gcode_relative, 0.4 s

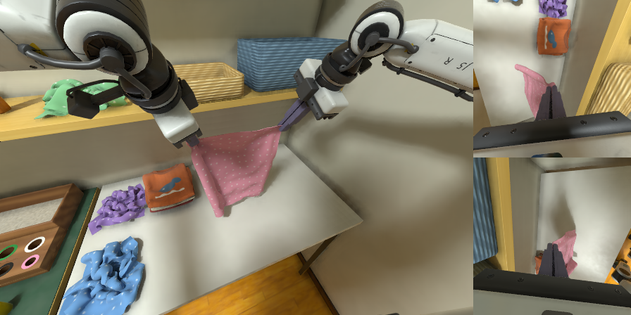R 535 -242 1147, 46 19 -87, -87 -10 -49, 2. L 494 22 1161, 54 -13 -83, 80 39 46, 3. Base. Head -12 40. Camera 153 -18 1377, 75 -16 -64, -21 -98 0

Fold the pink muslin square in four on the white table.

T1 G91 G1 X-0.9 Y1.6 Z12.4 A-2.7 B-1.1 C-0.4 S2.2
T2 G91 G1 X1.9 Y1.6 Z-3.4 A0.9 B-0.5 C0.0 S5.1
